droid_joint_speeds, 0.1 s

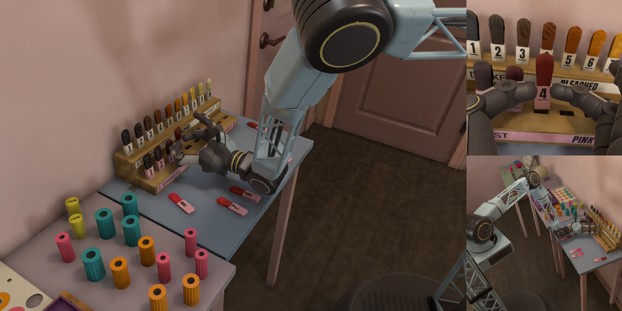R joints -22 85 -23 99 37 -75 106, 862 -93 882, 93 -36 -6, -35 -93 8, 15, tips 0 -21 158, 30 94 176, 0 17 160, -30 97 176. Torso joints 678. Camera 582 703 1464, 13 -79 -60, -98 -19 5

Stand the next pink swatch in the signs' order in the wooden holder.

[0.02, 0.06, 0.02, -0.06, 0.02, -0.01, -0.02, 1.00, 0.000, 0.000, 0.000, 0.000, 0.000, 0.000, 0.000, 0.000, 0.000, 0.000, 0.000, 0.000, 0.000]
